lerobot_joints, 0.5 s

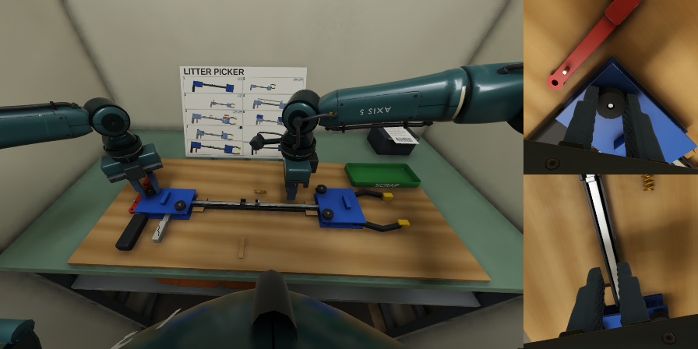R joints 107 22 -110 99 -76 75 -18, 437 -56 81, -1 -1 -100, 100 1 -1, 14. L joints 110 60 -119 104 97 -77 72, 448 316 58, 0 0 -100, 53 -85 0, 24. Torso joints 328. Base. Head 2 43. Camera 112 3 441, 73 3 -68, 4 -100 0
{"right_j1.pos": 107.3, "right_j2.pos": 21.7, "right_j3.pos": -110.1, "right_j4.pos": 99.3, "right_j5.pos": -75.6, "right_j6.pos": 74.9, "right_j7.pos": -17.6, "right_grip.pos": 13, "left_j1.pos": 110.0, "left_j2.pos": 60.3, "left_j3.pos": -118.7, "left_j4.pos": 103.7, "left_j5.pos": 97.0, "left_j6.pos": -77.0, "left_j7.pos": 72.1, "left_grip.pos": 22, "t1.pos": 327.6, "forward.pos": 0.0, "left.pos": 0.0, "turn_left.pos": 0.0, "pan.pos": 2.4, "tilt.pos": 43.0}

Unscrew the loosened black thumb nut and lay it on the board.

{"right_j1.pos": 107.2, "right_j2.pos": 21.7, "right_j3.pos": -110.2, "right_j4.pos": 99.3, "right_j5.pos": -75.7, "right_j6.pos": 74.9, "right_j7.pos": -17.5, "right_grip.pos": 13, "left_j1.pos": 110.6, "left_j2.pos": 60.2, "left_j3.pos": -119.7, "left_j4.pos": 103.7, "left_j5.pos": 97.4, "left_j6.pos": -76.5, "left_j7.pos": 139.2, "left_grip.pos": 0, "t1.pos": 328.8, "forward.pos": -0.1, "left.pos": 0.0, "turn_left.pos": 0.0, "pan.pos": 2.4, "tilt.pos": 43.0}
